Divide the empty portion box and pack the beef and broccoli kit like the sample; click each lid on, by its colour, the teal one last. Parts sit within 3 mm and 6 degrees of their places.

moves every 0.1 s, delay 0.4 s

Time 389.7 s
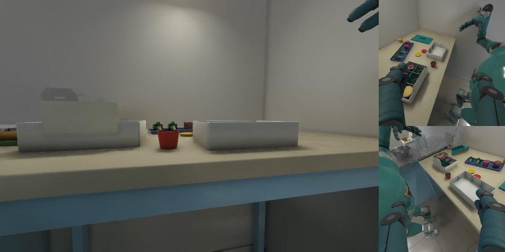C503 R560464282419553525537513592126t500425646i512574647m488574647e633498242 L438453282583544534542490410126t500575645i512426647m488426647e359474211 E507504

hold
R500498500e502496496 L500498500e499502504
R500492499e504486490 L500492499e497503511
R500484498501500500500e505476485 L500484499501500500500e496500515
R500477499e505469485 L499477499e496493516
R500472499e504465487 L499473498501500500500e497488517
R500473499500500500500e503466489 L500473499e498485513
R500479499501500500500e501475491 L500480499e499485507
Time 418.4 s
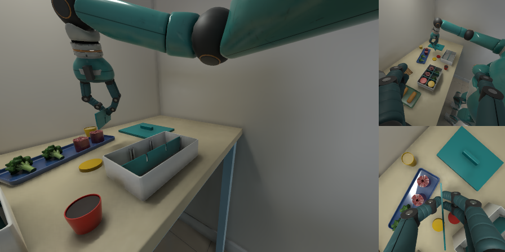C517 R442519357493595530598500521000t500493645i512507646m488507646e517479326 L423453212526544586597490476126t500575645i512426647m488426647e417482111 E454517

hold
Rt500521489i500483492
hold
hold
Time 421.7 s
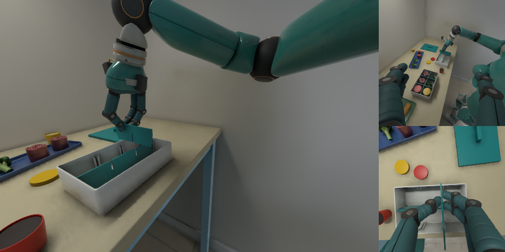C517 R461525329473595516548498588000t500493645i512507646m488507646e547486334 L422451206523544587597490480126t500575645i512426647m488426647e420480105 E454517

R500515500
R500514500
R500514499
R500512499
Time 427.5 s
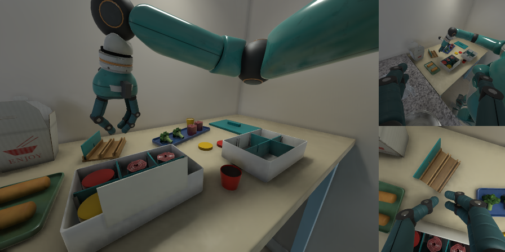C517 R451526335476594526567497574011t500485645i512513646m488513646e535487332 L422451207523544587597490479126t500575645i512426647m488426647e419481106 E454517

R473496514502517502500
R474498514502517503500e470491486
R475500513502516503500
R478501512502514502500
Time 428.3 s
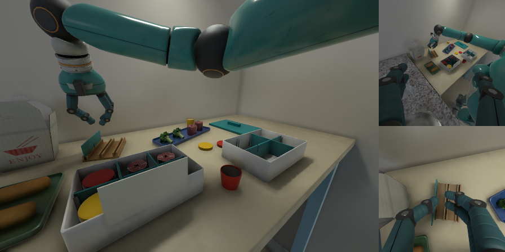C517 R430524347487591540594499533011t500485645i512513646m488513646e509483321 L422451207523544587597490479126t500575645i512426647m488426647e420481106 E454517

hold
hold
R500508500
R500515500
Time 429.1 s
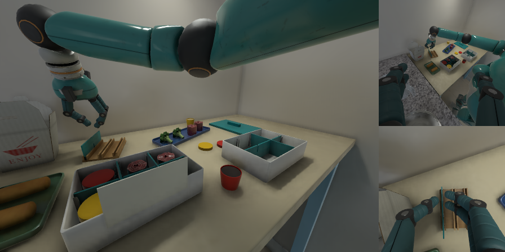C517 R426529350489590543597500525011t500485645i512513646m488513646e506485318 L422451207523544587597490479126t500575645i512426647m488426647e419481106 E454517

hold
R500502500
R500500500
Rt500505500i500496500m500496500
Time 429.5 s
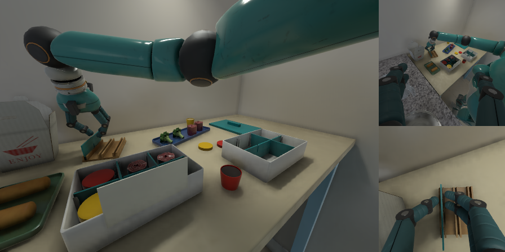C517 R426537350489590543597500525011t500485645i512513646m488513646e506489317 L422451207523544587597490479126t500575645i512426647m488426647e420481106 E454517

hold
Rt500505500i500496500m500496500
Rt500505500i500495500m500496500
Rt500505500m500496500
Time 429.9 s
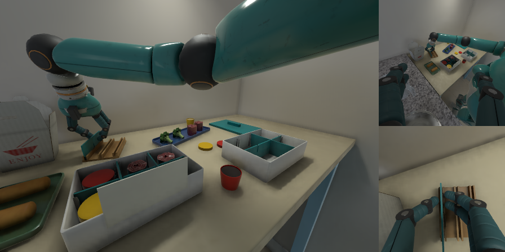C517 R426538350489590543597500525009t500486645i512513646m488512646e506490317 L422451207523544587597490479126t500575645i512426647m488426647e419481106 E454517

Rt500501500i500499500m500500501
Rt500508496i500494497m500494497
Rt500516491i500488494m500488494
Rt500522487i500483491m500483491
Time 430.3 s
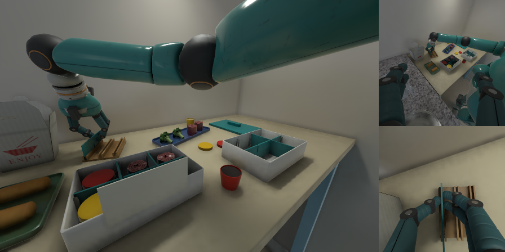C517 R426538350489590543597500525000t500491646i512509647m488509647e506490317 L422451207523544587597490479126t500575645i512426647m488426647e419481106 E454517

Rt500520488i500484492m500484492
Rt500520488i500484492m500484492
hold
Rt500520489
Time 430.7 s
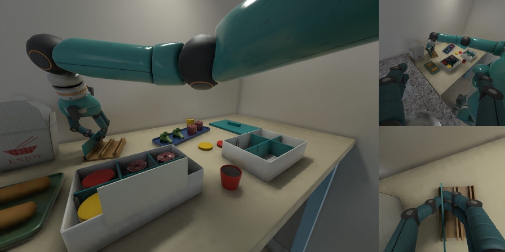C517 R426538350489590543597500525000t500493645i512508646m488507646e506490317 L422451207523544587597490479126t500575645i512426647m488426647e419481106 E454517

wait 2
R500494500
R500487500
R500477500
R500471500e498482503
R500468500500501499500
R500469500
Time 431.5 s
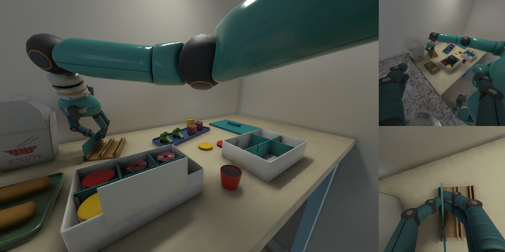C517 R426536350489590543597500525000t500493645i512508646m488507646e506489318 L422451207523544587597490479126t500575645i512426647m488426647e419481106 E454517

R500476500
R500483500
R500491500
hold
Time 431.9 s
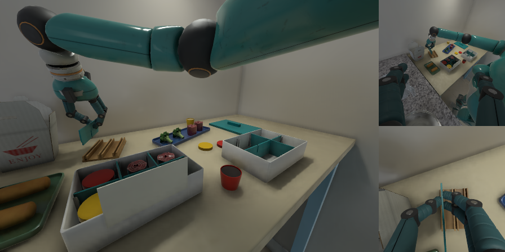C517 R426524350490590543597500524000t500493645i512508646m488507646e505481318 L422451207523544587597490479126t500575645i512426647m488426647e420481106 E454517

hold
hold
B500499496
B500498486
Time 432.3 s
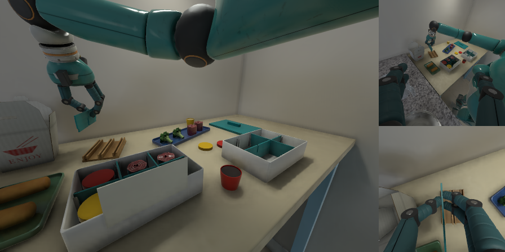C517 R426517350490590543597500524000t500493645i512508646m488507646e505479318 L422451207523544587597490479126t500575645i512426647m488426647e420481106 E454517

B500496472
B499494457
B499492445
R501500501 B499490436
B499489430
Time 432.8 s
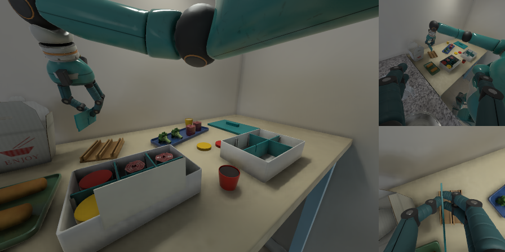C517 R429518351491590543597500522000t500493645i512508646m488507646e509479319 L422451209524544586597490478126t500575645i512426647m488426647e417481110 E454517

B499489426
B499489426
B499490431
B499491438
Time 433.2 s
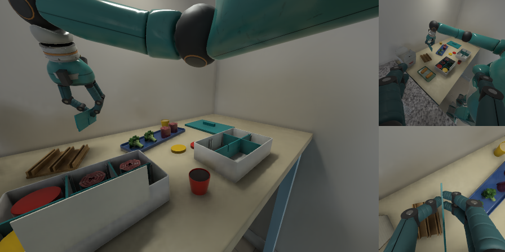C517 R434518355492590543598500519000t500493645i512508646m488507646e515480320 L422452213528544585596490474126t500575645i512426647m488426647e412481116 E454517

B500492448
B500494459
B500496473
B500498488
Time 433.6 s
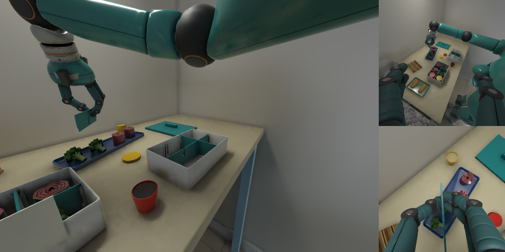C517 R434516357491590543598500520000t500493645i512508646m488507646e514477323 L423450214526544586596490475126t500575645i512426647m488426647e416479116 E454517

hold
hold
hold
hold
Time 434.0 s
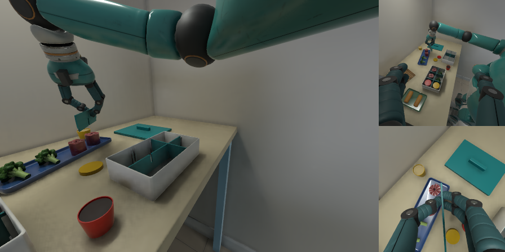C517 R428519352490590543597500523000t500493645i512508646m488507646e507480319 L423453209524544587597490479126t500575645i512426647m488426647e420482108 E454517

hold
R505500497500497500500
R511500493500494500500
R520501489500491500500
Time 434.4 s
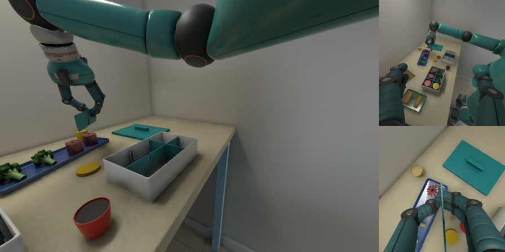C517 R426519351490590543597500524000t500493645i512508646m488507646e505480319 L423453208522544587597490480126t500575645i512426647m488426647e421482107 E454517

R527501485500487500500
R533502482500484500500
R534501481500483500500
R535502480499483500500e542505516
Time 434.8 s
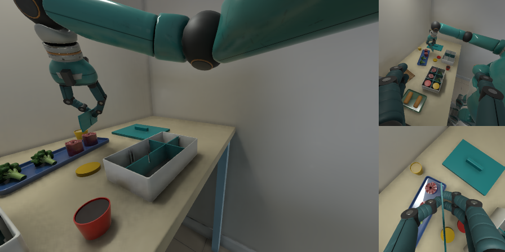C517 R431519348486590542595500532000t500493645i512508646m488507646e512483323 L423453207523544587597490480126t500575645i512426647m488426647e421482107 E454517

R535502480499483500500e541502514
R535502480500482499500t500519489i500483492m500483491
R535502481500482499500
R534501481499482500500
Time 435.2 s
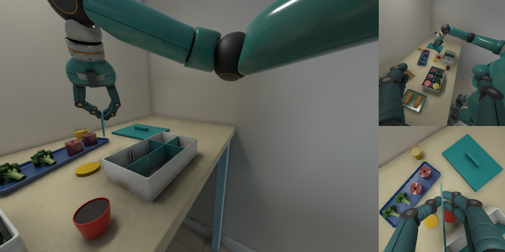C517 R444520339476590538584500554000t500493645i512508646m488507646e529487331 L423453207523544587597490480126t500575645i512426647m488426647e421482107 E454517

R534502481499483500500
R532504482500484500500
R528506484500486499500
R520509488499490499500
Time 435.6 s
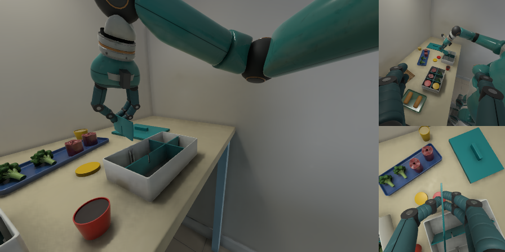C517 R459520331467590530567500574000t500493645i512507646m488507646e547488335 L423453207523544587597490480126t500575645i512426647m488426647e421482107 E454517

R512510492499493500500
R506506497
R502502500
hold
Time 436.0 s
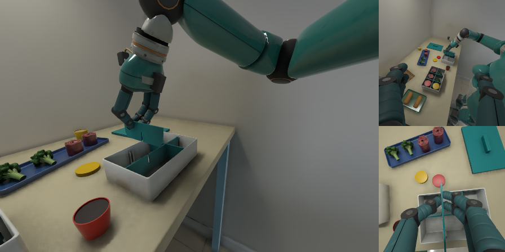C517 R471523324462590523551500586000t500493645i512507646m488507646e560488336 L423453207523544587597490480126t500575645i512426647m488426647e421482107 E454517

hold
hold
R499506499501501499500
R498511498e495503500
R498514498500501499500e497504499
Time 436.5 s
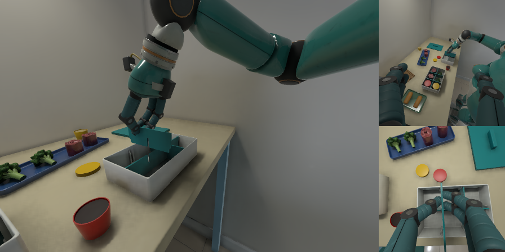C517 R472525323461590521548500588000t500493645i512507646m488507646e563489335 L423453207522544587597490480126t500575645i512426647m488426647e421482107 E454517

R499514499500501500500
R500515499
R501517500
R500515500
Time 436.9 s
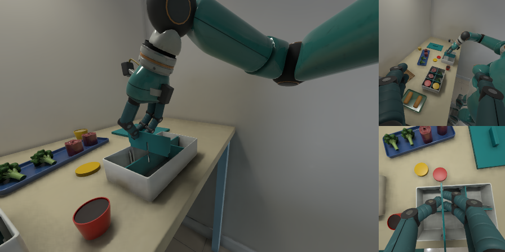C517 R472529322463590522549499587000t500493645i512507646m488507646e562490335 L423453207523544587597490480126t500575645i512426647m488426647e421482107 E454517

R499514500
R500513500
R500512500
R500507500
